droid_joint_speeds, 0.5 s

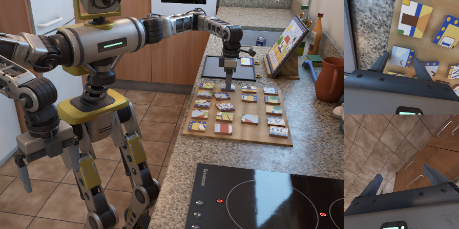R joints -32 118 22 101 111 -73 21, 410 -396 72, 0 0 -100, 0 100 0, 110. L joints 101 100 -100 123 -91 92 61, 291 427 32, 0 0 -100, 62 -79 0, 67. Torso joints 399. Base. Camera 1072 -652 584, -63 62 -47, 69 72 1

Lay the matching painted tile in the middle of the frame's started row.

[0.00, 0.00, 0.00, 0.00, 0.00, 0.00, 0.00, 0.00, -0.01, 0.00, -0.01, 0.00, -0.01, -0.02, 0.00, 0.39, 0.000, 0.000, 0.000, 0.000]
